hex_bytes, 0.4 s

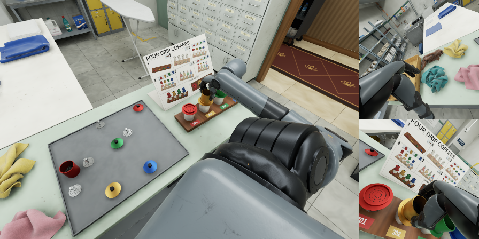R 140 533 602, -1 100 0, -44 0 90, 45, tips 16 17 123, 27 80 124, 6 77 124, -14 43 56. L -586 295 -209, 1 100 0, 89 0 -46, 96, tips 17 13 122, 29 -106 123, 6 -107 125, -18 -107 121. Base. Head -52 50. Camera 659, 0 77 64, 100 0 0

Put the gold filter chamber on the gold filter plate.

8008028078008008007E07EC74481880D87A80A800869812800800800800800800800800800000800800800800800800800800800800800800800800800800800
